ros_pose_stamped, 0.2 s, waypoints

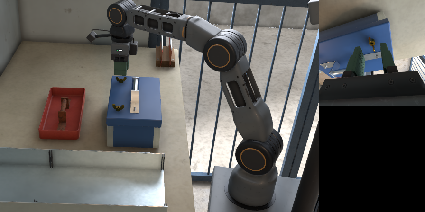R 519 -164 976, -1 0 -100, 10 -99 0, 34. Base. Camera 212 1094 1648, 12 -84 -53, -98 -18 6
pose: {position: {x: 0.5188, y: -0.1645, z: 0.9758}, orientation: {x: -0.999, y: -0.051, z: 0.003, w: 0.001}}
gripper: {position: 0.0342}
base: {forward: 0.0000, left: 0.0000, turn_left: 0.000}

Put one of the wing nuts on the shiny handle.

pose: {position: {x: 0.5188, y: -0.1645, z: 0.9728}, orientation: {x: -0.999, y: -0.052, z: 0.003, w: 0.001}}
base: {forward: 0.0001, left: 0.0000, turn_left: 0.000}
